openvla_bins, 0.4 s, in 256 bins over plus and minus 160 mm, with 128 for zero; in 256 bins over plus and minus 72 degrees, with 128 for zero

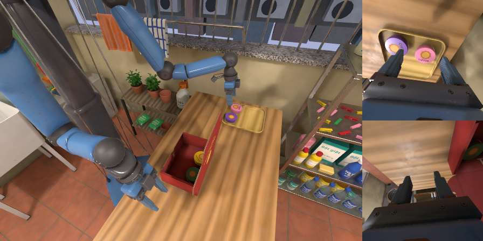R -73 247 519, 49 74 46, 42 -66 63, 50. L 288 -126 927, 23 75 62, 41 -65 63, 83. Base. Camera 1574, -5 -70 -71

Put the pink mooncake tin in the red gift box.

128 128 128 128 128 128 137 147 125 136 129 128 128 225 128 128 128
